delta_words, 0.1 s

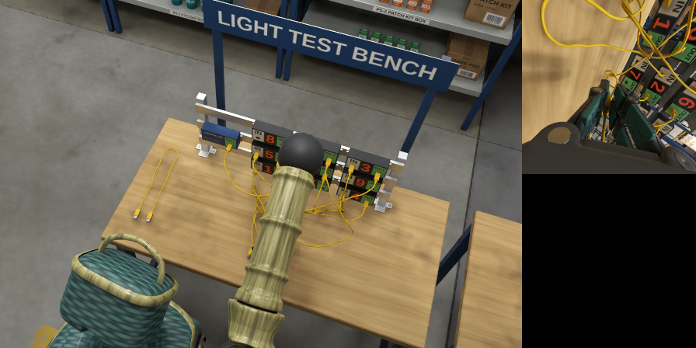R 152 1641 808, 44 48 76, 10 -87 49, 12. Base. Camera 2591, 3 84 54, 100 -3 0

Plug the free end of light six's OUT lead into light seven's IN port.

R left 12 down 8 away 22 tipaway 18 cw 6 tipright 5 close 12
